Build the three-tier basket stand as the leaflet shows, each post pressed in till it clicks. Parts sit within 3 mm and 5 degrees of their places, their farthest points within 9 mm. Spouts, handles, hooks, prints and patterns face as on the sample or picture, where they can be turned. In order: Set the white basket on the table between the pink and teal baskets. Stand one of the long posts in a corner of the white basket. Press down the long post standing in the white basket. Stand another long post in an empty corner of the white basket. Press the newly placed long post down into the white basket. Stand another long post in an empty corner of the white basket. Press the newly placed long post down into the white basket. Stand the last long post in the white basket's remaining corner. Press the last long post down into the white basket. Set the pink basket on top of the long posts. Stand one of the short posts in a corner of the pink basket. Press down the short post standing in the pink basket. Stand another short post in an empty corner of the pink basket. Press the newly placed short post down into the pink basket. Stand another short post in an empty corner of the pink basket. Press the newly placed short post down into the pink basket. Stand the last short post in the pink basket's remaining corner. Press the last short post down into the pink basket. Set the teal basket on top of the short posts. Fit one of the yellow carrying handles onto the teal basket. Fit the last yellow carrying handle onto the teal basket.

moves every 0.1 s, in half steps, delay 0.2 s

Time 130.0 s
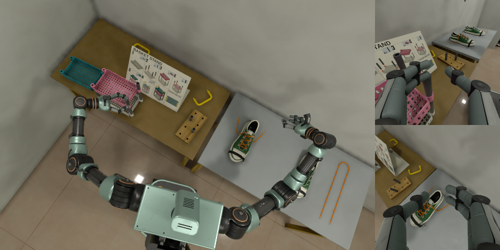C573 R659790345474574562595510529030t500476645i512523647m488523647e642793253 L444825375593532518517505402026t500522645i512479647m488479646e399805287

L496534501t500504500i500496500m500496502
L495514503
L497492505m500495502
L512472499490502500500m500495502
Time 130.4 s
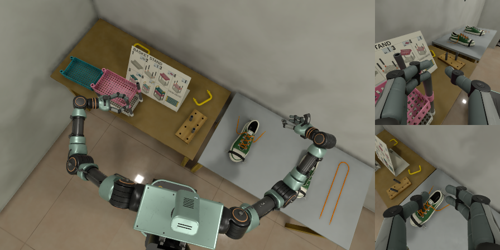C573 R659790345474574562595510529030t500476645i512523647m488523647e642793253 L444825375593532518517505402029t500524645i512478647m488478646e398805287

L532458490492502500500m500494501
L562466476494504500500m500498500
L588490465495506497500m500501499
L599514467498506499500
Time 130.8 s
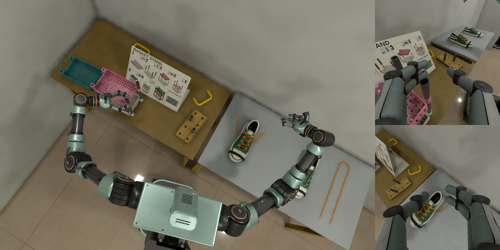C573 R658790347474574562595510529030t500476645i512523647m488523647e642793253 L448820375593534515516499401035t500526645i512475647m488473648e397804286

L598530471498506499500
L595542474500504498500
L593548475
L590550473502502500500
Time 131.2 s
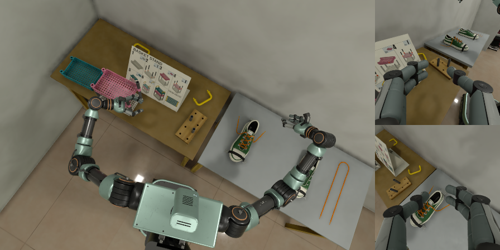C573 R659790346474574562595510528030t500476645i512523647m488523647e642793253 L470824368594533510511497401034t500526645i512475647m488474647e404814284

L587552476
L585556479502502500500
L585560479
L583560479
